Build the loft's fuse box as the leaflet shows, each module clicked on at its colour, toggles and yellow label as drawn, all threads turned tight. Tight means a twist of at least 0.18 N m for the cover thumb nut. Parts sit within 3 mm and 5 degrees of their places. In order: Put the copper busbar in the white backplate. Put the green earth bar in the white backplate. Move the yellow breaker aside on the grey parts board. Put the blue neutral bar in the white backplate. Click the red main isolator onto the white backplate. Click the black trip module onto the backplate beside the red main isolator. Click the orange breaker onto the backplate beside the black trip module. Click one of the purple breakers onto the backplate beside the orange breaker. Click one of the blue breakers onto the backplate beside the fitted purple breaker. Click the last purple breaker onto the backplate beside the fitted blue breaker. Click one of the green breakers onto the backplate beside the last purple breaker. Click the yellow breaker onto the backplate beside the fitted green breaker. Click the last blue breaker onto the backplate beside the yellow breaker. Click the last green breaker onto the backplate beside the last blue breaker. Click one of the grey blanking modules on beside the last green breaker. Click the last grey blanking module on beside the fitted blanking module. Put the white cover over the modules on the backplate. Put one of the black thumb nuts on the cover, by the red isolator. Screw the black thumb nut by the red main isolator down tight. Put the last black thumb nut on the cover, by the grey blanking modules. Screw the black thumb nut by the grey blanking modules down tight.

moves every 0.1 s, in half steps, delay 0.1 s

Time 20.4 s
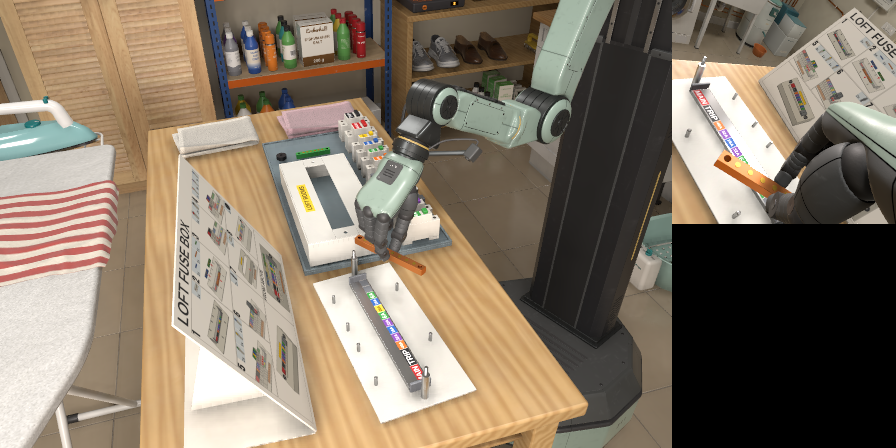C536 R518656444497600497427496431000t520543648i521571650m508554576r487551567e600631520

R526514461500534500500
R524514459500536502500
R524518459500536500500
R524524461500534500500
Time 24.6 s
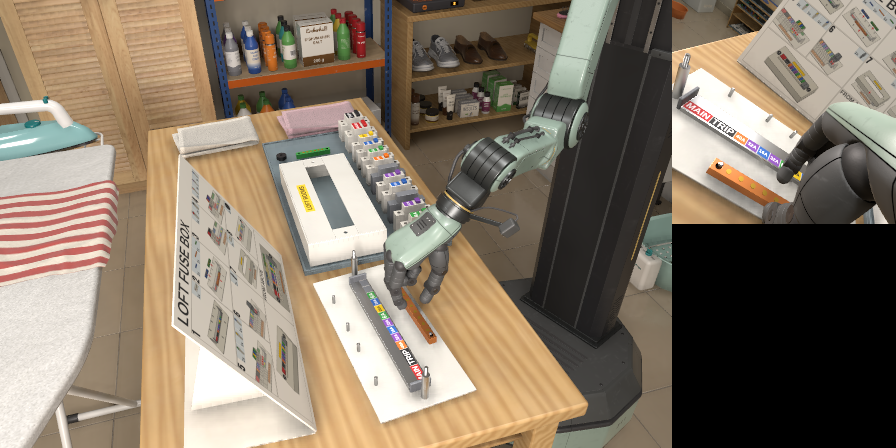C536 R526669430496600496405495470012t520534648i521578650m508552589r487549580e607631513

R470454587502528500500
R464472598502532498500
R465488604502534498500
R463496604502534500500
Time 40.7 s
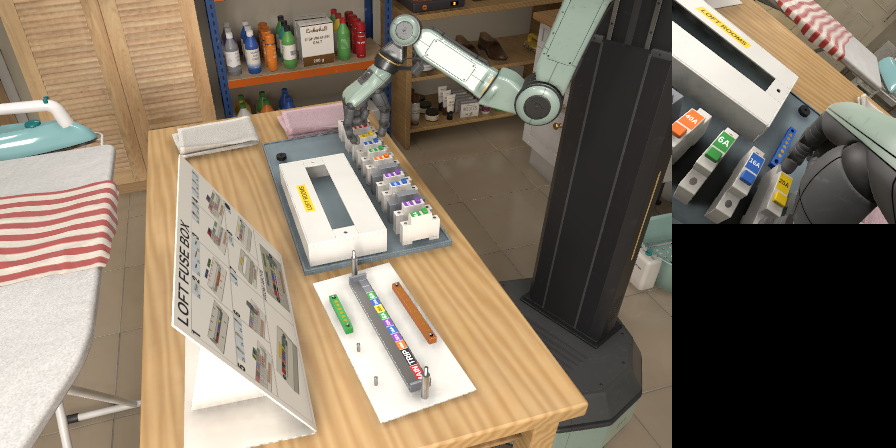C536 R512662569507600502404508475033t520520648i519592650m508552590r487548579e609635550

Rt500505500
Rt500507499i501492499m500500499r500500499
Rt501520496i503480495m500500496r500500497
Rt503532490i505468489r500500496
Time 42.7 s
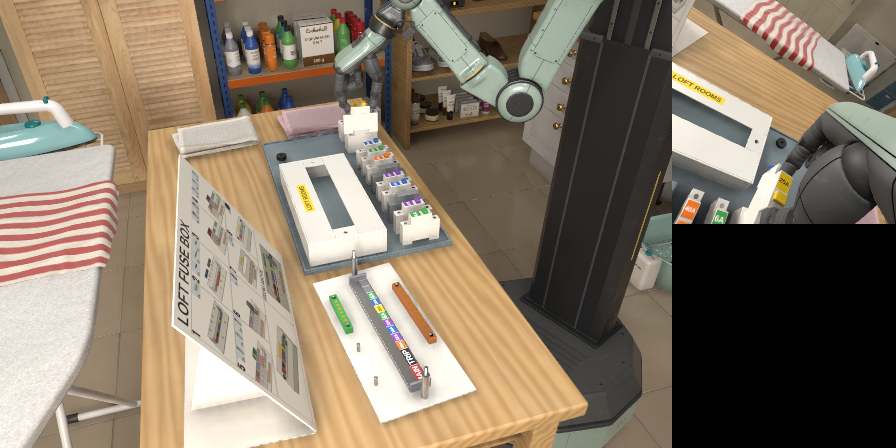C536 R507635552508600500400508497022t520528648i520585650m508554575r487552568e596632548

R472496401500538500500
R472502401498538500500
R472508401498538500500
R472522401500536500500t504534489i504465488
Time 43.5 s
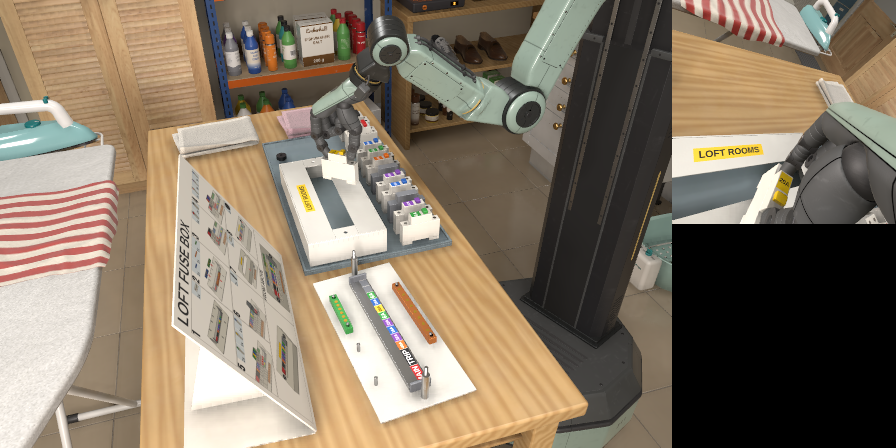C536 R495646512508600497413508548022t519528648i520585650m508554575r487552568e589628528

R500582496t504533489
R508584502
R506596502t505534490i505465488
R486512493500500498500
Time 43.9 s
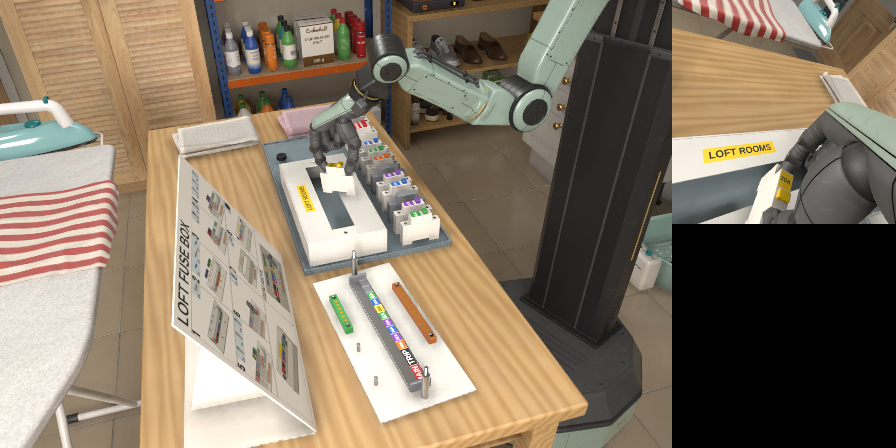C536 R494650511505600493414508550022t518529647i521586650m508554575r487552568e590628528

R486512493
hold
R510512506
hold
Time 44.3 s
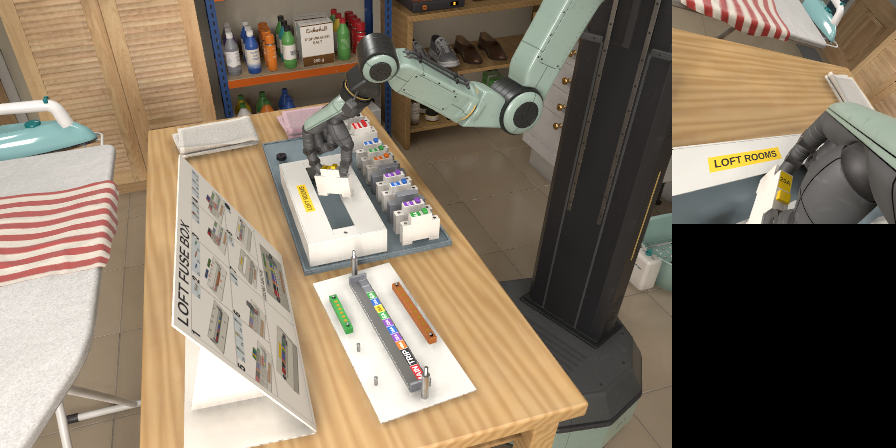C536 R491650509507599493414510550022t517529648i521585650m508554575r487552568e588628528

hold
R498512500
R500508502
hold
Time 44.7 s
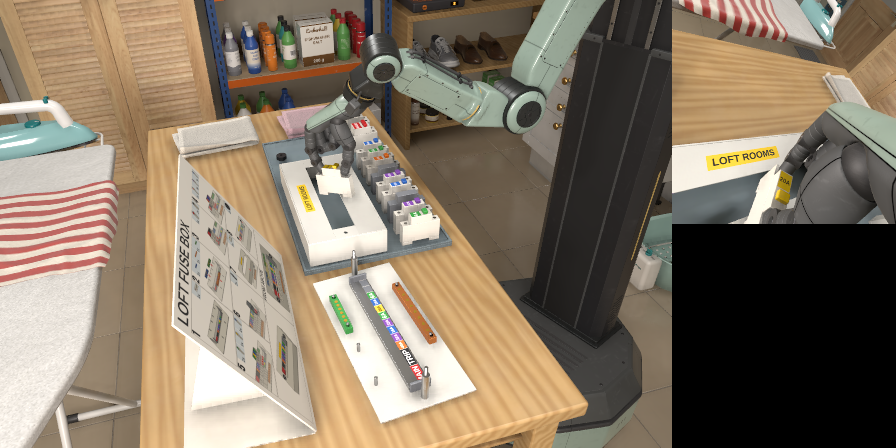C536 R491650509506600493414509550022t517529648i521585650m508554575r487552568e589628528

R502504504
hold
R500500502
R502486502
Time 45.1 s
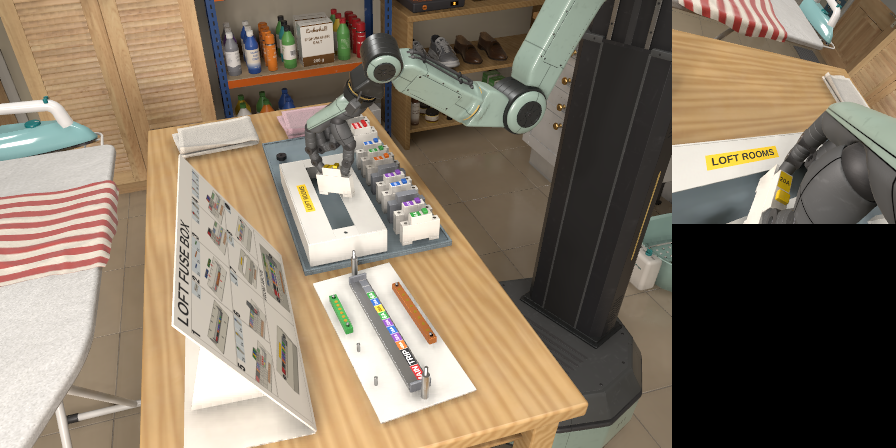C536 R492650509506600493414509550022t518529648i521585650m508554575r487552568e589628528

R500472506
R493474528500492502500
R487488557502484502500t504535489i505465488
R482498581502476502500
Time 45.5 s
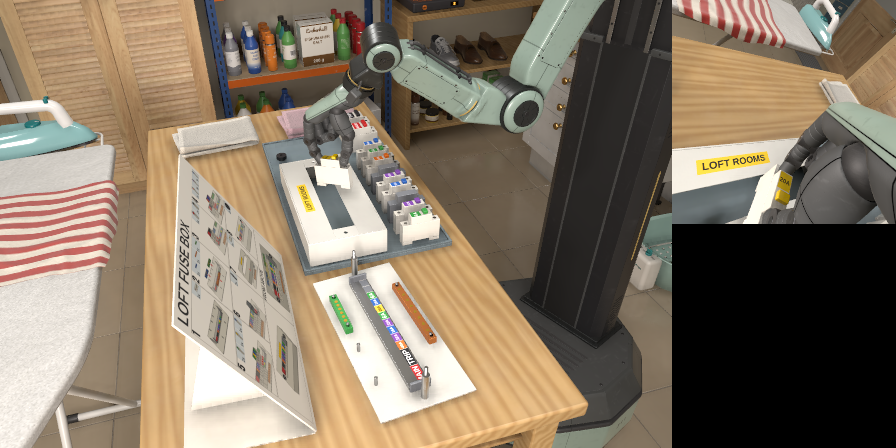C536 R491646513506600494412508546022t518529648i521585650m508554575r487552568e588628528

R478498595500472504500
R477498601500472504500
R479498601502472504500
R479498601502472504500
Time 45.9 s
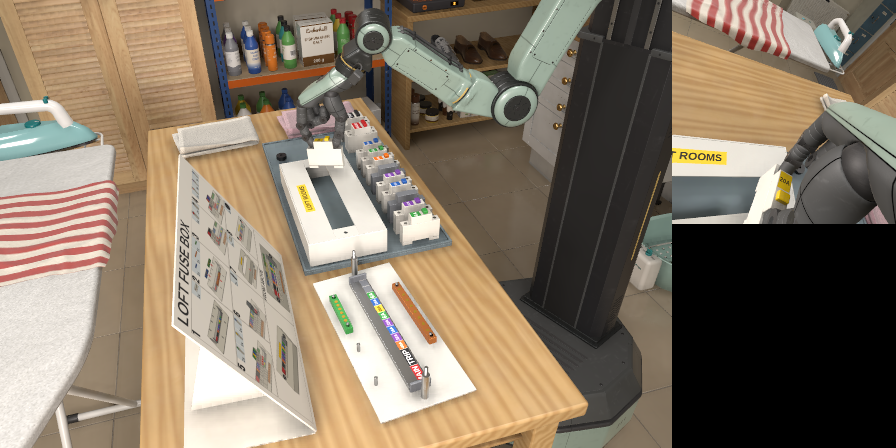C536 R486645532505600496405506530022t517529648i521585650m508554575r487552568e588629538

R477500601502472506500
R477500601500472506500
R477500601500472504500
R477506601500472504500
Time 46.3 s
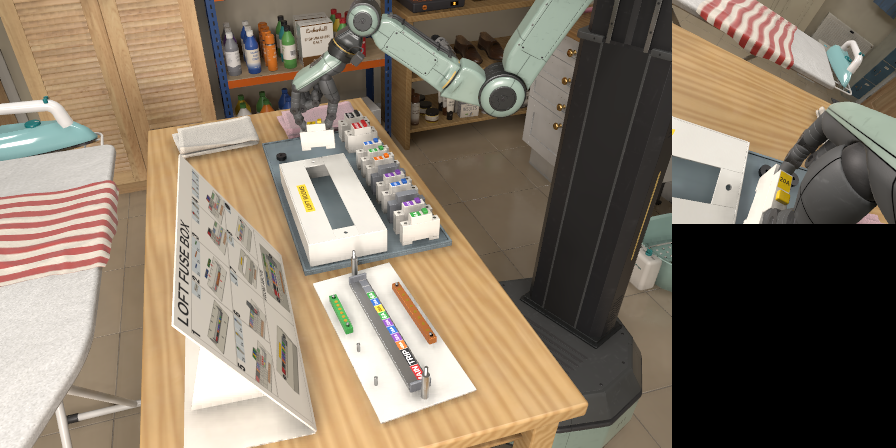C536 R481645554502600498400503508022t517529648i521585650m508554575r487552568e586628548

R476516597500472506500
R480534589500476504500
R483548577500480504500
R490552548502486504500
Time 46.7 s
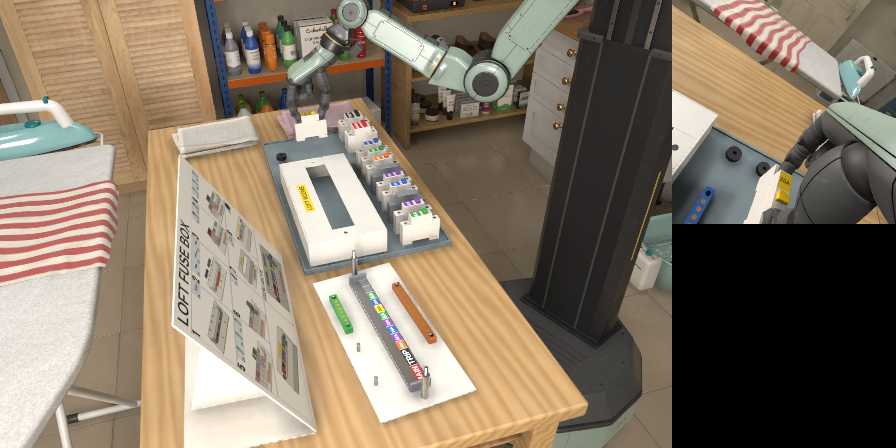C536 R476651577500600498401500485022t517529648i521585650m508554575r487552568e581624559

R497546522502494502500t504534489
R500528504
hold
hold
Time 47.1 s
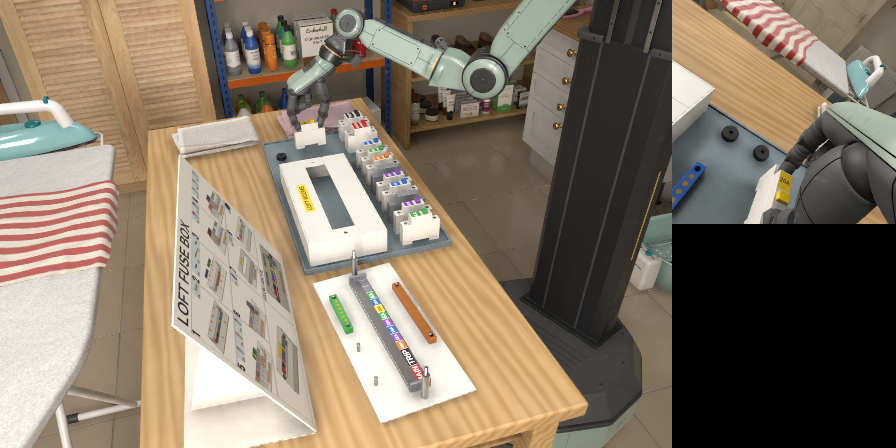C536 R475659582499600498402499480022t517529648i521585650m508554575r487552568e581623562

hold
R500510500
R500518500
R500518498
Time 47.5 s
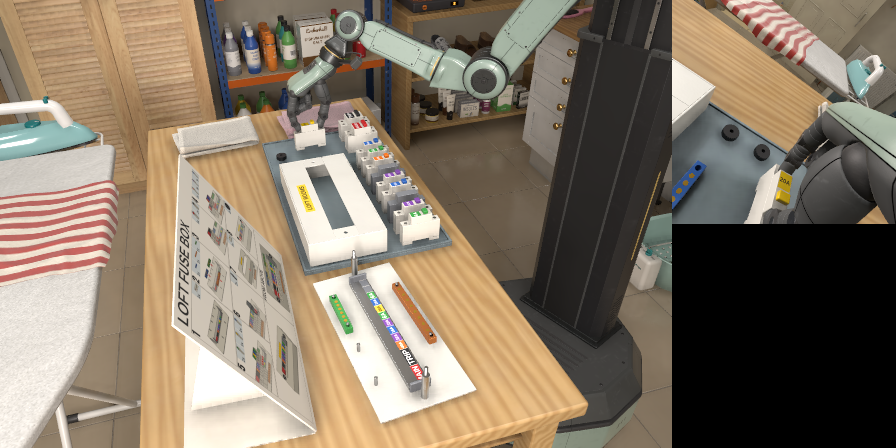C536 R475660582499600498402499481022t517529648i521585650m508554575r487552568e581624562

R500512500
R500506500
hold
hold
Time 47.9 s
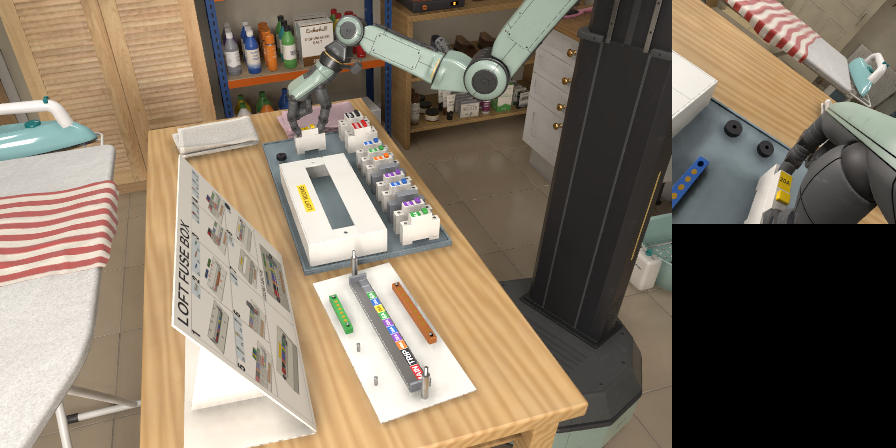C536 R475663582499600498402499481022t517529648i521585650m508554575r487552568e582624562

Rt502518496i502481496
R500498500t499500500i500499500
Rt500499500i500501500
R500498500
Rt501500500i500501500
R500492500
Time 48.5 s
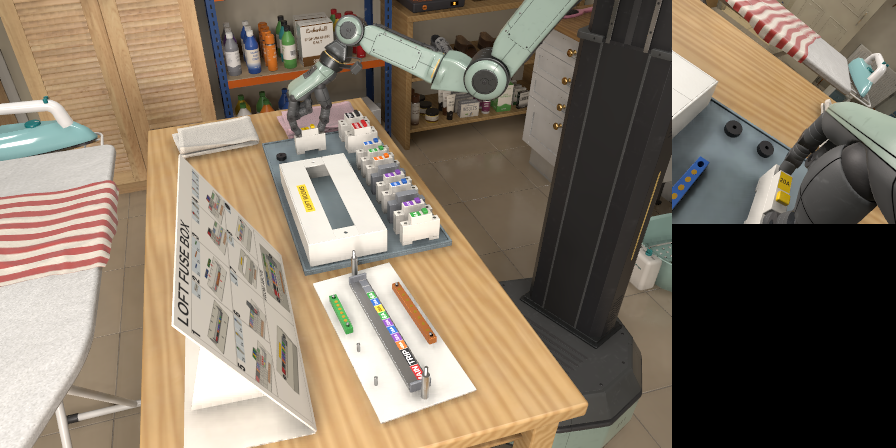C536 R475663582499600498402499481025t516526648i521587650m508554575r487552568e582624562

R500466500t500495500i500504500m500500501r500500501
R500444500t502491500i500508500m500499506r500498505
R502458500t502492500i499507500m500499507r500497508
Rt502496501i499503500m500500507r500497508
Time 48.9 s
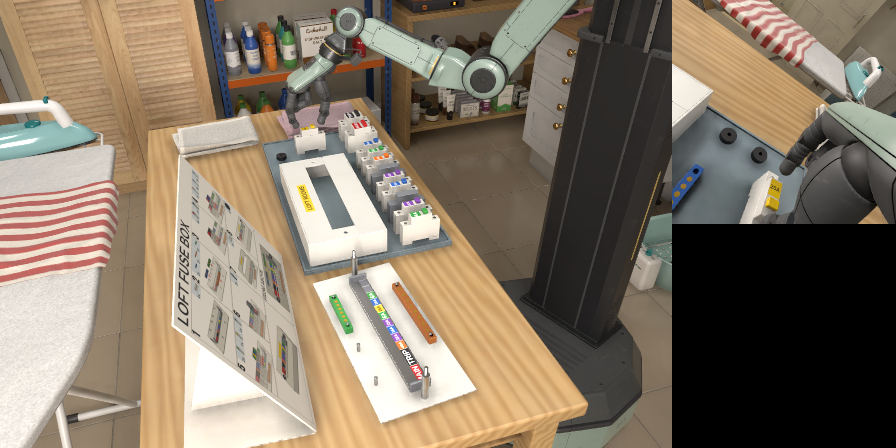C536 R475656582499600499402498481031t517522648i521591650m508554577r487551569e581623562

Ri499499500m500500507r500499506
Rt501501500m500500506r500499504
R502500496t501499500i500501500m500499505
R515502473508500502500t501495500i500505500
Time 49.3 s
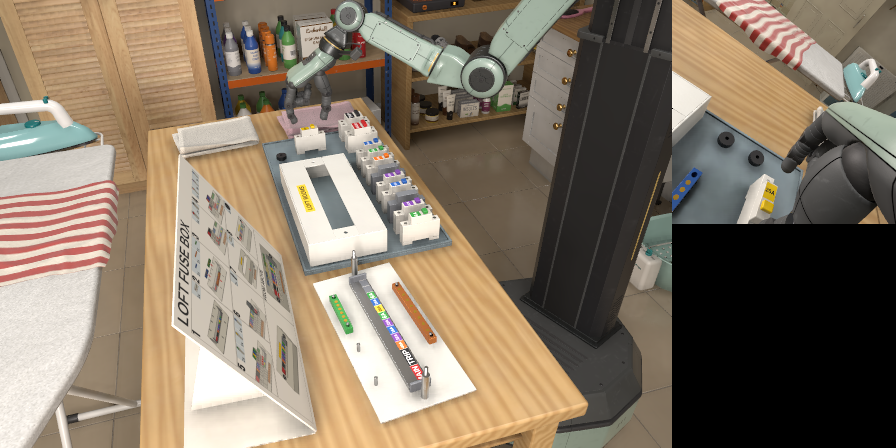C536 R475654582499600499402499481037t519518649i520594650m508553586r487549577e580623563

R532506449514498503500t500491500i500509500r500500501
R547510426520498505500t500489500i500510500
R552512418524500505500t500489500i500511500
R543516432520500505500t500489500i500511500
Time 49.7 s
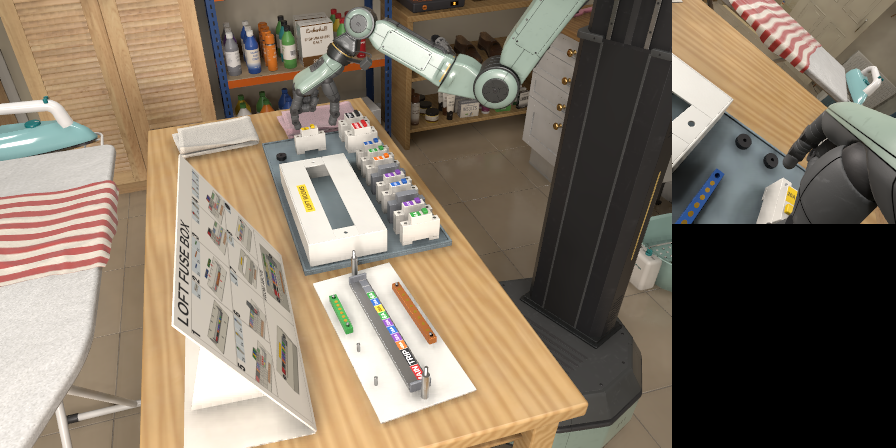C536 R481655573497600508402498480047t519511649i520602650m508552589r487548580e588628555

R530516453512498503500t500489500i500511500
R515510477506498502500
hold
R500502500
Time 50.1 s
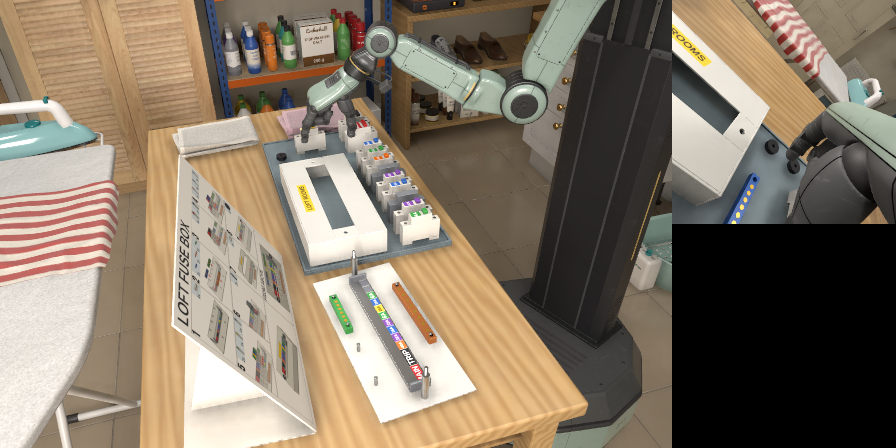C536 R488658562493598519402497479068t519497649i520616650m508552589r487548580e599633548

hold
hold
R500510500e498506500
R500526500e498522500
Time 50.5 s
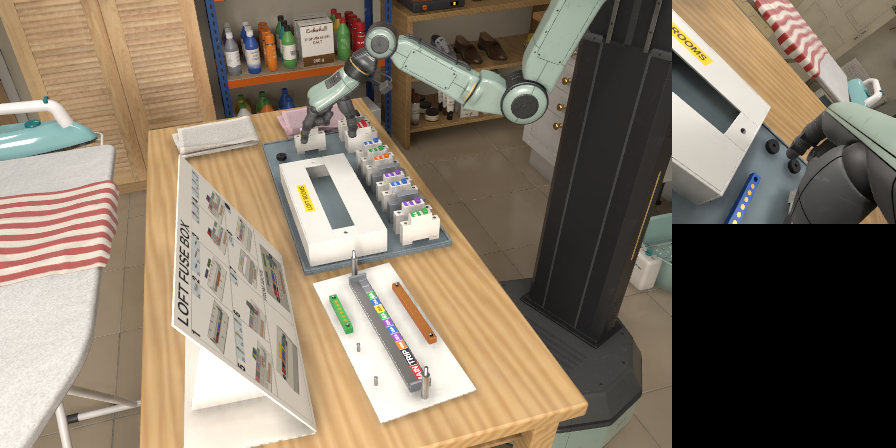C536 R488658562493598519402498479069t519496649i520616650m508552589r487548580e599633548

R500540500e498536500
R500540500e498540500
R500528500e498532500
R500512500
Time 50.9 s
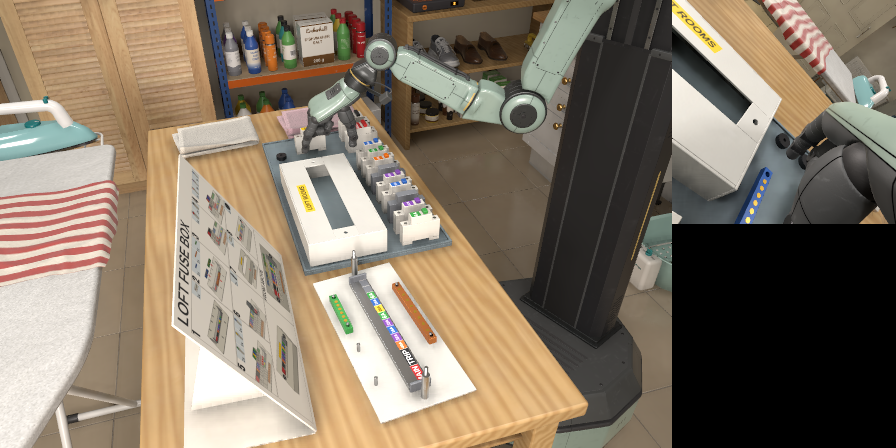C536 R488666562494598519402498479069t519496649i520616650m508552589r487548580e599640548

hold
hold
hold
hold
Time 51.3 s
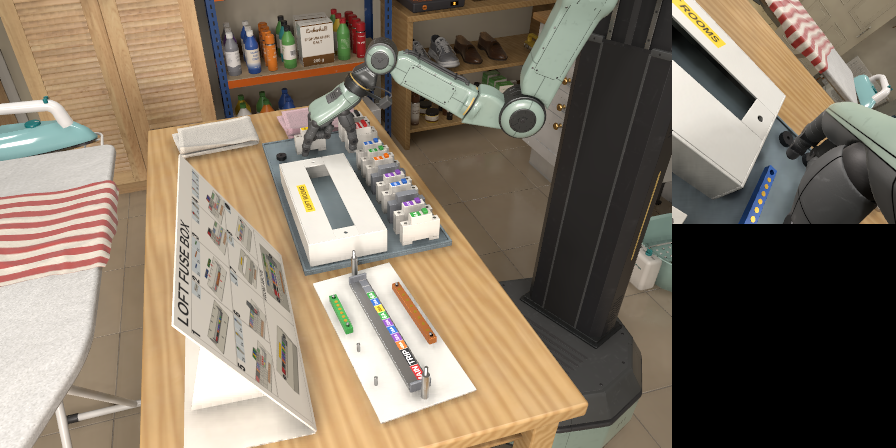C536 R488667562494598519402498479069t519496649i520616650m508552589r487548580e599641548

R500518500
R500536498
R500538498
R500530500500500500500
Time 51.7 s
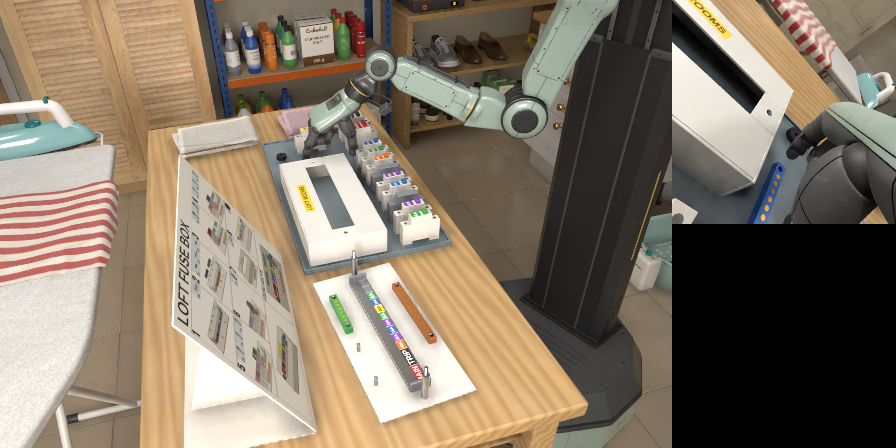C536 R488672562494598519402498479069t519496649i520616650m508552589r487548580e600642548

R500516500
hold
R502500500
Rt500501500i500499500
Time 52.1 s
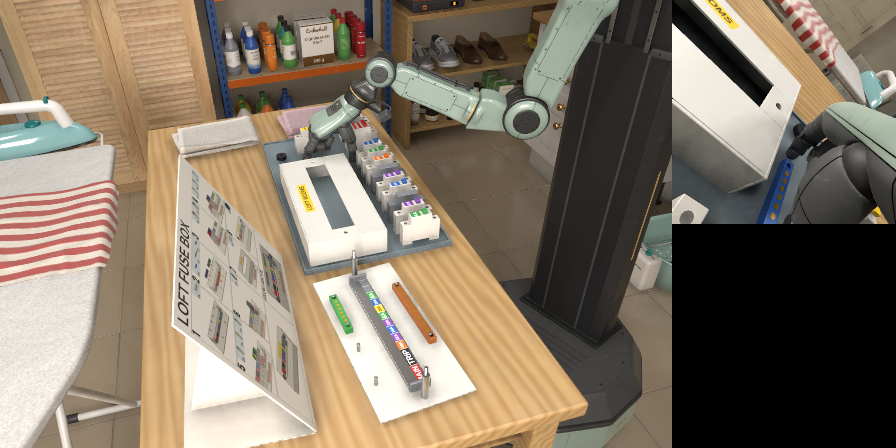C536 R487675562494598519402498479069t519496649i520616650m508552589r487548580e601642547

Rt500504500i500496500
Rt500508500i500492500
Rt500510500i500490500
Rt501504500i500499500
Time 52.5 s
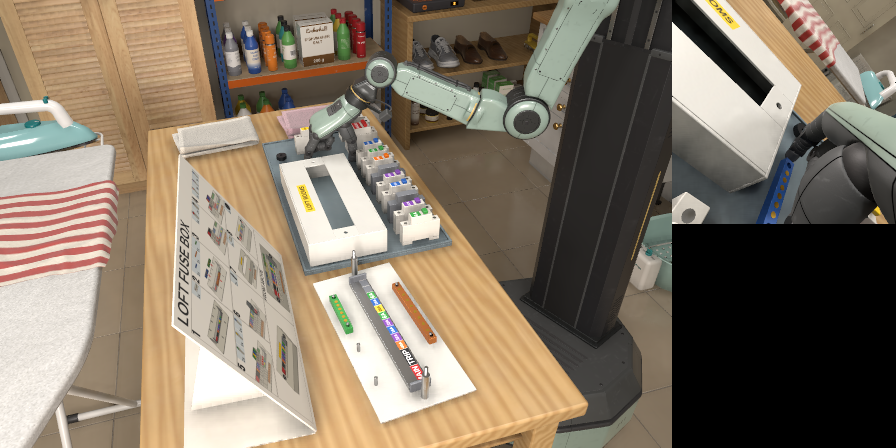C536 R488675562494598519402498479062t519501649i520610650m508552589r487548580e601642547

Rt501510501i501492501m500500499r500500499
Rt501524500i501477500m500500496r500500497
Rt502538497i503462497r500500496
Rt502538497m500500496
Rt502539496i503463496m500500496r500500496
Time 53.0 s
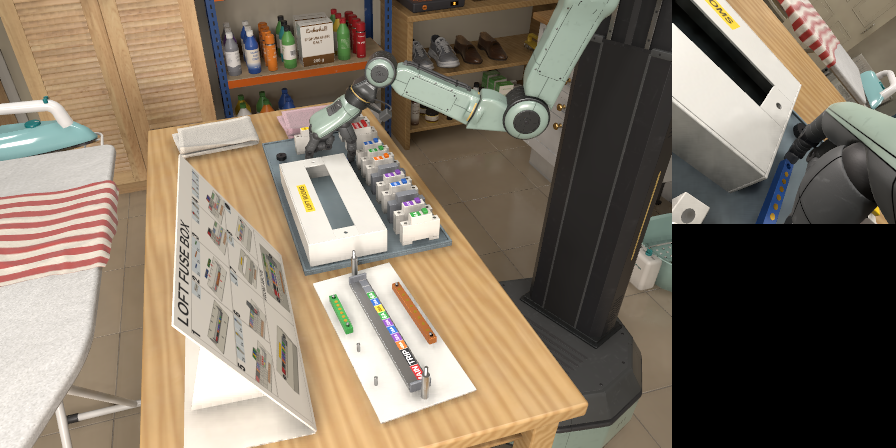C536 R488675562494598519402498479057t519504649i520607651m508552586r487548577e601642547

Rt503539496m500500496
Rm500500496r500500497
Rm500500496r500501497
R498496500
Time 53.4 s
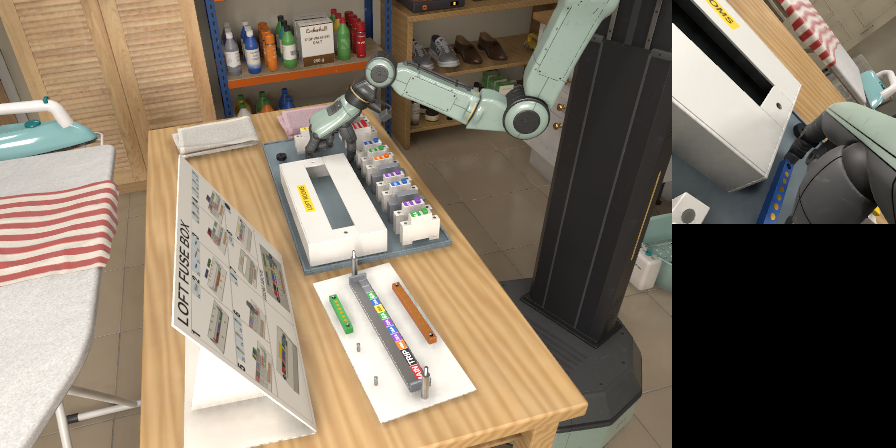C536 R488675562494598519402498479056t519505649i519607651m508552582r487548573e601642547

R498472498m500500497r500501497
R500442494
R505422474500492500500m500501498r500501497
R508418448500484500500
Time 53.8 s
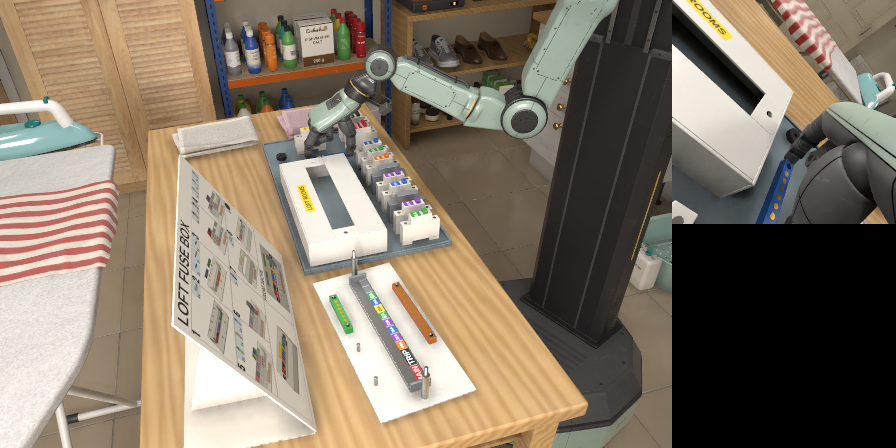C536 R488669562494598519402498479056t519505649i519607651m508553577r487549570e599642548

R510436419500476500500
R512462401500470498500t502538496m500501499r500502499
R513480393500468498500
R513488389500466498500
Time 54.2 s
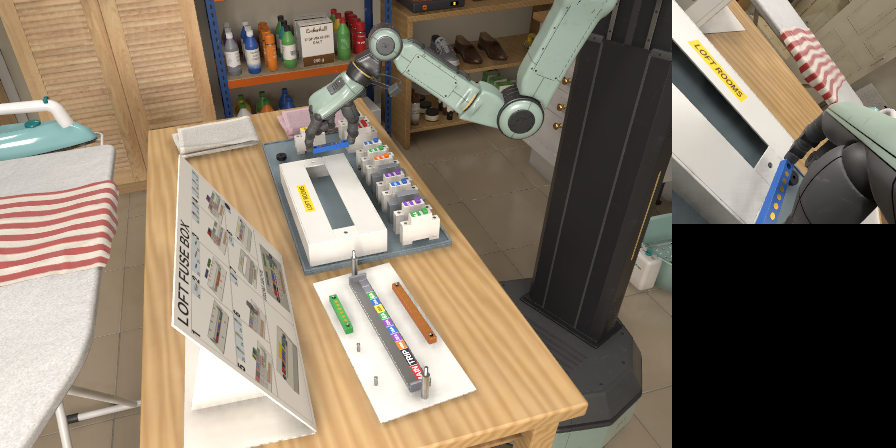C536 R490655546491598518407498463056t519505649i519607651m508554576r487551568e596641545

R513496389500466498500
R513498391498466500500
R515500391498466500500
R515500391498466500500
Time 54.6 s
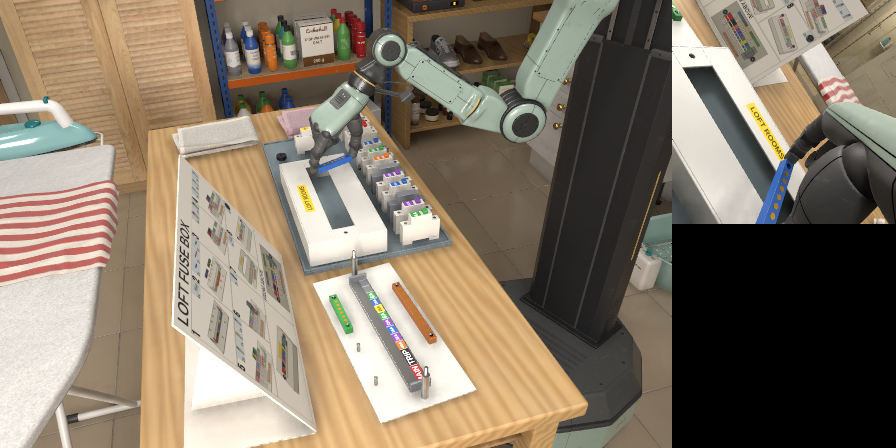C536 R492654521487598516420499441057t519505649i519607651m508554576r487552567e595640540

R513500391498466500500
R513500389498466498500
R513500389498466498500
R513500391498466500500
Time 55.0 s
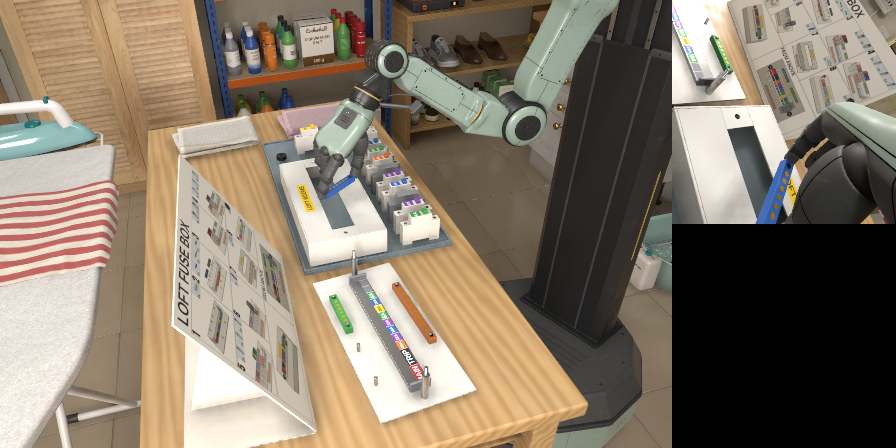C536 R495654497484598512437499422057t519505649i519607651m508554576r487552567e592639534

R513500393498466500500
R515500391498466500500
R513500391498466500500
R513500391498466500500
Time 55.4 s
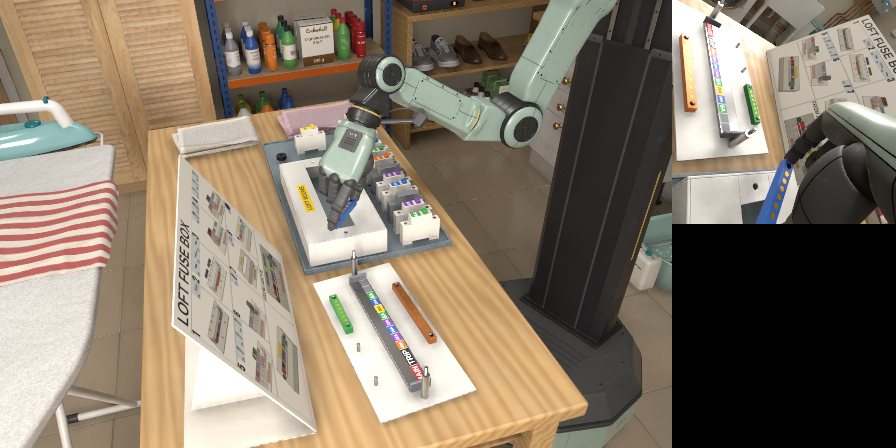C536 R498654473481598508459499409057t519505649i519607651m508554576r487552567e588636526

R513498391498466500500
R513498391498466500500
R513500389498466500500
R511500391496468500500
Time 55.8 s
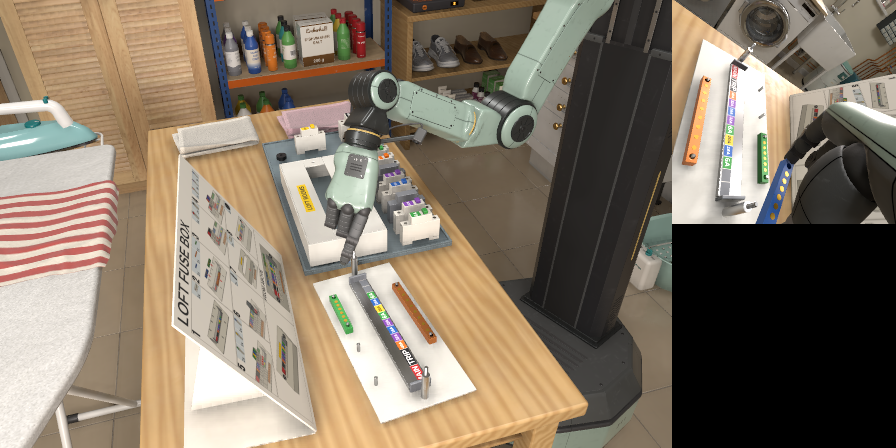C536 R500654449480598503484500401057t519505649i519607651m508554576r487552567e581630516

R511500391496468500500
R513502393498466500500
R511506397498468500500
R510512405498472500500
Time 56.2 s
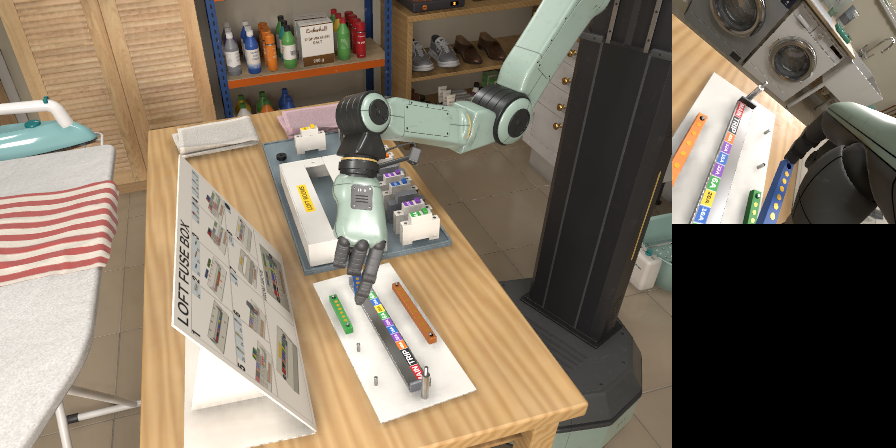C536 R503655425481598497510499400057t519505649i519607651m508554576r487552567e574621504

R508524422498476500500
R507532438498480500500
R504538448498484500500
R504542458496488502500
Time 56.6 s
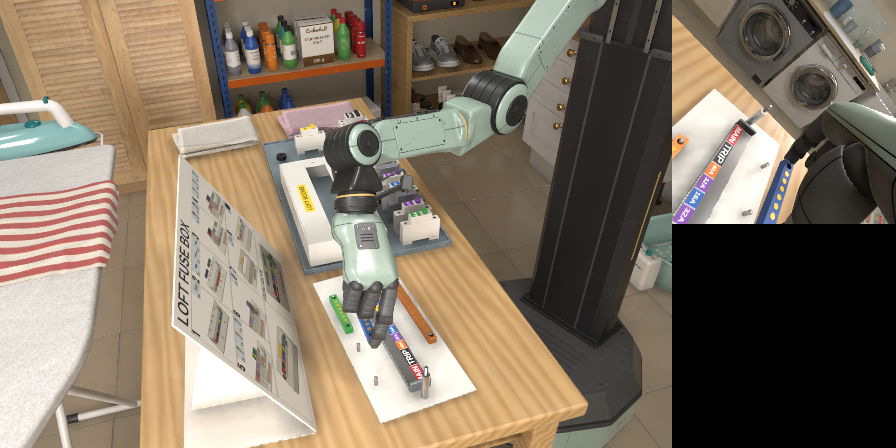C536 R505660407482598494528499404057t519505649i519607651m508554576r487552567e568609492

R503546476498492502500
R502538490
R498518498
hold
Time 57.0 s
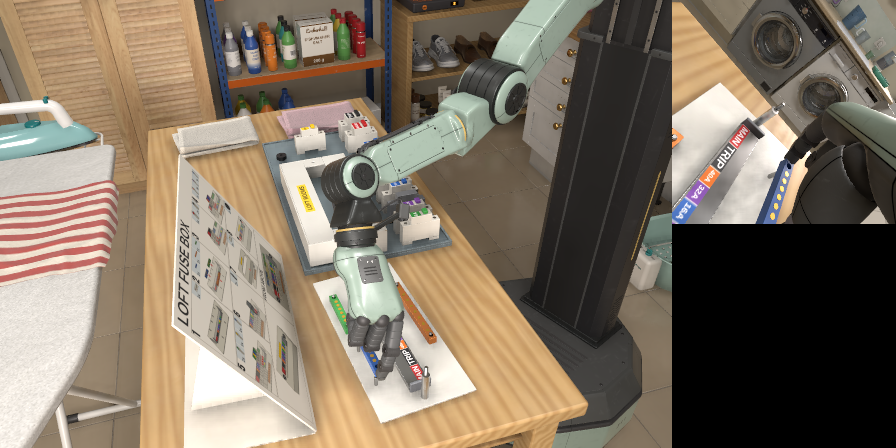C536 R506668400482598492535499406057t519505649i519607651m508554576r487552567e565602487

hold
hold
R498504498498498500500
R498508498
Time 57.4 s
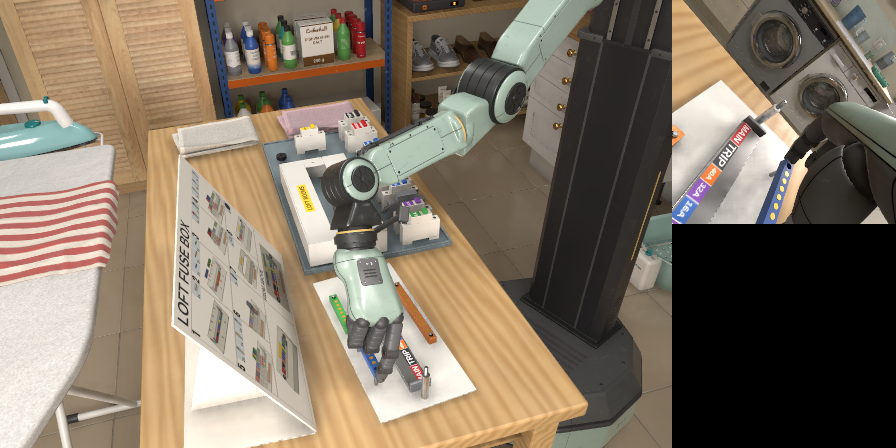C536 R506669400482598492534499406057t519505649i519607651m508554576r487552567e565602487

R498510500
R500512502
R500512500
R500514500
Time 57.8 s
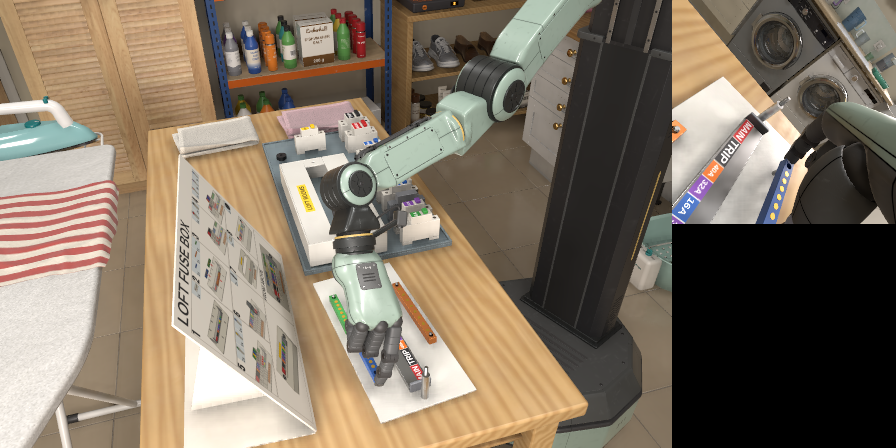C536 R505672400482598491535498406057t519505649i519607651m508554576r487552567e564601487

R500514500
R500514500t501538496
R500510500
R500508500
